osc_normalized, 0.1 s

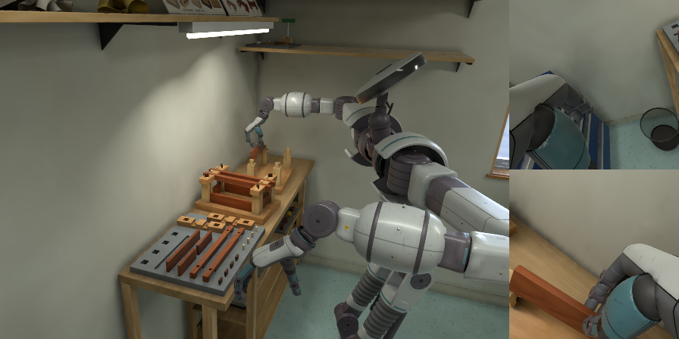R 476 -868 215, -25 6 -97, 93 -26 -25, 6, tips 22 45 153, 30 71 154, 6 72 155. L 479 496 266, 0 0 -100, -100 0 0, 119, tips 22 14 152, 30 -130 154, 6 -130 154. Base. Camera 547 1305 920, -3 -93 -37, -100 2 2

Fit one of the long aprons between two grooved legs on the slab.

[0.000, -0.003, -0.017, 0.000, 0.000, 0.000, 1.00, -0.005, -0.006, 0.006, -0.002, 0.005, 0.006, 0.000, 0.000, 0.000, 0.000, 0.000, 0.000, 0.000, 0.000, 0.000, -1.00, 0.000, 0.000, 0.000, 0.000, 0.000, 0.000, 0.000, 0.000, 0.000, 0.000, 0.000, 0.000]
